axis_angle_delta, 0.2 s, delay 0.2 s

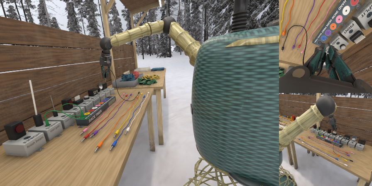R 788 -344 250, 31 -21 -93, 88 43 19, 12. Base. Camera 251 591 368, 28 -92 -26, -96 -26 -9

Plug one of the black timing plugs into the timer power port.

position: 4.2 -6.7 -4.0; rotation: -0.92 0.36 0.17 10.7; gripper: 0.0
